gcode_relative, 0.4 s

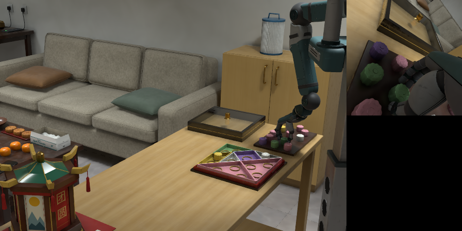R 341 217 36, 0 0 -100, 82 57 0, 38, tips 15 20 124, 21 73 125, 4 74 125. Base. Camera -1663 601 834, 94 5 -33, 6 -100 1

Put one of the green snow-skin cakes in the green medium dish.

G91 G1 X0.0 Y0.0 Z0.0 A0.0 B0.0 C0.0 S29.0
M100 (thumb) 0.8 6.9 -0.1
M100 (index) 0.0 -4.0 0.0
M100 (middle) 0.0 -4.6 0.0
